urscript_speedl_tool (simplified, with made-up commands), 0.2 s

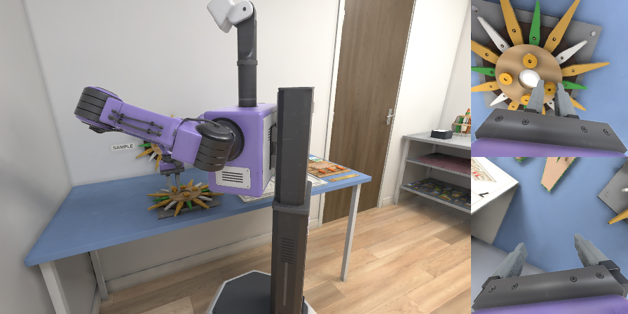R -178 378 1176, 0 100 0, -38 0 -92, 94. L -269 395 860, 0 100 0, -93 0 -38, 24. Base. Camera 455, -1 29 96, 100 2 0

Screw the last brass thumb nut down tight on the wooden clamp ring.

right: speedl(in_tool([0.000, 0.000, 0.000, 0.00, 0.00, 0.00]), a=5)
right: rq_move(0)
left: speedl(in_tool([-0.004, 0.000, 0.016, 0.00, 0.00, 0.00]), a=5)
left: rq_move(254)
set_base([0.000, 0.000, 0.00])
